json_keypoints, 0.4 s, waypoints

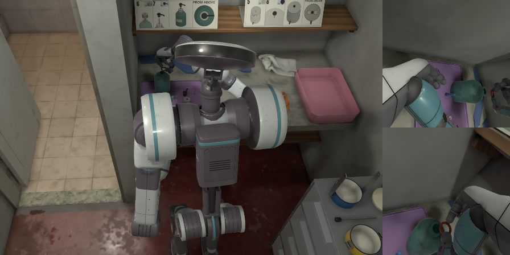R 727 95 153, 2 2 -100, 82 57 3, 11, tips 24 35 133, 26 79 135, 9 55 82. L 542 126 106, 79 -59 -18, -40 -71 58, 108, tips 21 6 153, 30 -122 155, 6 -122 154. Base. Camera -676 232 1480, 59 -13 -80, -16 -99 4
{"right": {"points": [725.0, 92.9, 273.4, 714.5, 85.9, 153.1, 740.3, 103.6, 153.9], "thumb": [24.0, 35.2, 133.3], "index": [26.5, 78.7, 135.4], "middle": [8.6, 54.9, 81.7]}, "left": {"points": [447.8, 197.0, 127.2, 516.8, 80.9, 142.9, 567.7, 171.4, 68.4], "thumb": [21.5, 6.1, 153.2], "index": [29.8, -122.2, 154.8], "middle": [5.9, -122.1, 154.4]}, "base": [0.0, 0.0, 0.000]}

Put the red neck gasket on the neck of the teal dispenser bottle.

{"right": {"points": [721.0, 101.8, 264.2, 714.9, 96.7, 144.0, 731.4, 108.0, 144.4], "thumb": [24.0, 38.2, 132.2], "index": [26.6, 75.3, 134.0], "middle": [8.6, 54.5, 82.4]}, "left": {"points": [448.0, 197.2, 127.1, 517.0, 81.2, 142.8, 567.8, 171.5, 68.4], "thumb": [21.7, 5.9, 153.0], "index": [29.8, -122.3, 154.8], "middle": [5.9, -122.4, 153.9]}, "base": [0.1, 0.2, 0.000]}
